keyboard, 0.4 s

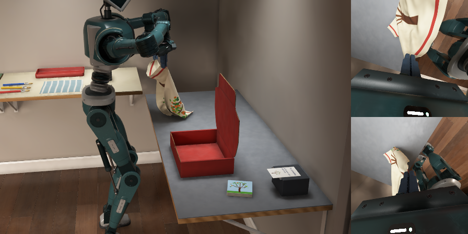R -62 657 2304, 0 98 19, -65 15 -74, 2. L -114 669 2505, 14 99 -3, -97 13 -19, 2. Base. Camera 996, 0 38 93, 100 1 0

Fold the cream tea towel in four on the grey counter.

R> a22 r70 w14 k4 e4 l3 x2 L> a12 r76 w51 i3 e18 x2
